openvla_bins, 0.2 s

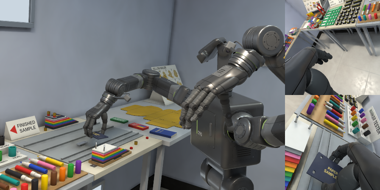R -201 167 1548, -10 98 19, -69 7 -72, 53, tips 15 12 125, 23 80 125, 6 80 125, -10 40 60, -21 40 54. L 149 62 820, -10 98 19, 95 3 32, 96, tips 15 12 123, 21 -106 124, 4 -106 125, -13 -107 122, -28 -104 102. Base. Camera 556, 10 -98 -19

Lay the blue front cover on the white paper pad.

130 115 124 125 157 134 103 128 128 128 128 128 128 128 128 128 128 128 128 127 128 127 128 128 128 128 128 128 255 128 128 128 128 128 128 128 128 128 128 128 128 128 128 128 128 128 128
